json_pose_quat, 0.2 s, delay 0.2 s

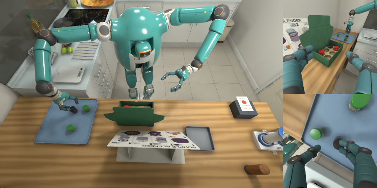R 364 -554 105, -2 16 -99, 30 -94 -16, 46, tips 0 -32 145, 12 31 146, -12 31 146. L 429 95 218, 30 -93 -21, -95 -30 1, 84, tips 0 51 145, 12 -50 146, -12 -50 147. Base. Camera 872 -180 882, -52 12 -85, 24 97 -1
{"right": {"position": [0.364, -0.554, 0.105], "rotation": [0.081, -0.985, -0.151, 0.000], "gripper": 0.046, "thumb": [0.000, -0.032, 0.145], "index": [0.012, 0.031, 0.146], "middle": [-0.012, 0.031, 0.146]}, "left": {"position": [0.429, 0.095, 0.218], "rotation": [0.372, 0.630, -0.458, 0.505], "gripper": 0.084, "thumb": [0.000, 0.051, 0.145], "index": [0.012, -0.050, 0.146], "middle": [-0.012, -0.050, 0.147]}, "base": [0.000, 0.000, 0.000]}

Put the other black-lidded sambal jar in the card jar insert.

{"right": {"position": [0.357, -0.580, 0.102], "rotation": [0.079, -0.987, -0.142, 0.016], "gripper": 0.047, "index": [0.012, 0.032, 0.146]}, "left": {"position": [0.429, 0.095, 0.219]}}
